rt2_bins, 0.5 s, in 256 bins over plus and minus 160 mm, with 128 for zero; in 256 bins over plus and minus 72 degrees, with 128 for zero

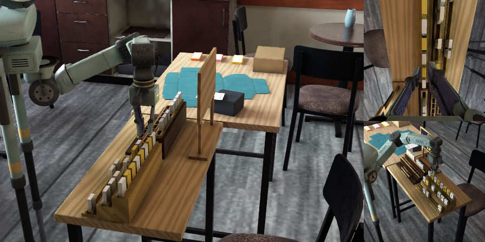R 565 -369 181, 0 0 -100, -91 41 0, 19. Base. Camera 438 -1716 852, 16 89 -43, 98 -18 0

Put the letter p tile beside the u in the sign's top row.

0 123 115 109 128 128 128 216 128 128 128
